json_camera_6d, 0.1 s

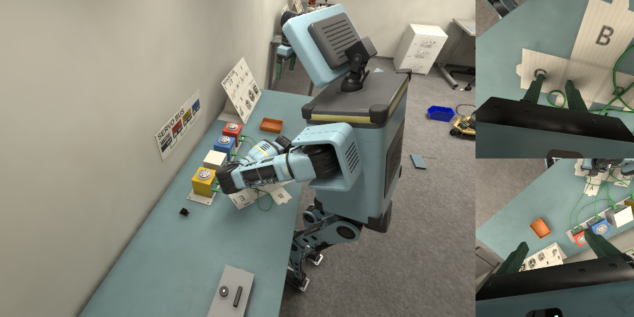R 217 -397 1110, 0 72 69, -62 54 -57, 110. L 204 95 1207, 0 73 69, -86 35 -38, 43. Base. Camera 914, 0 -73 -69
{"right": {"position": [0.217, -0.397, 1.110], "rotation": [0.787, 0.427, -0.445, -0.617, 0.541, -0.572], "gripper": 0.110}, "left": {"position": [0.204, 0.095, 1.207], "rotation": [0.517, 0.587, -0.623, -0.856, 0.353, -0.378], "gripper": 0.043}, "base": [0.000, 0.000, 0.000]}

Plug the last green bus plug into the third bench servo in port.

{"right": {"position": [0.217, -0.398, 1.110], "rotation": [0.787, 0.426, -0.445, -0.617, 0.541, -0.572], "gripper": 0.110}, "left": {"position": [0.206, 0.095, 1.210], "rotation": [0.517, 0.586, -0.623, -0.856, 0.352, -0.379], "gripper": 0.044}, "base": [0.000, 0.000, 0.000]}
